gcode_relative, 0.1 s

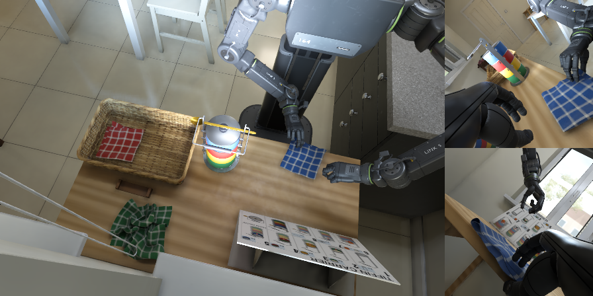R 257 37 3, 63 23 -74, 70 25 67, 29, tips 13 19 104, 20 61 105, 5 61 106, -8 33 54, -18 33 49. L 423 138 142, -1 -14 -99, 10 98 -14, 20, tips 13 -23 105, 20 -56 105, 5 -56 105, -8 -34 56, -18 -33 50. Base. Camera 841 -185 1069, -42 -5 -91, -22 97 4

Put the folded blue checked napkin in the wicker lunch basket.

T1 G91 G1 X0.8 Y0.4 Z-1.6 A0.0 B0.0 C0.0 S29.8
T1 M100 (little) -0.3 -0.1 1.3
T2 G91 G1 X0.0 Y0.0 Z0.0 A0.0 B0.0 C0.0 S19.9
